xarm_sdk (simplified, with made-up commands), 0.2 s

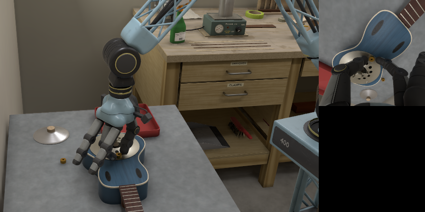R 609 -238 85, 0 1 -100, 91 41 1, 20, tips 0 -23 176, 30 125 157, 0 21 178, -30 124 158. Camera 1017 730 780, -42 -78 -46, -89 45 7
arm.set_servo_cartesian([609.3, -237.6, 85.0, 179.6, -0.3, 114.3])
arm.set_gripper_position(114)
arm.move_thumb(0.0, -22.8, 175.9)
arm.move_index(30.3, 124.5, 157.2)
arm.move_middle(0.0, 20.8, 177.8)
arm.move_ring(-30.3, 123.8, 157.7)

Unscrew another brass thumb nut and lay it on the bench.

arm.set_servo_cartesian([609.4, -237.6, 84.9, 179.6, -0.3, 89.8])
arm.set_gripper_position(113)
arm.move_thumb(0.0, -22.5, 175.8)
arm.move_index(30.3, 124.4, 157.4)
arm.move_middle(0.0, 20.3, 177.7)
arm.move_ring(-30.3, 125.0, 156.5)
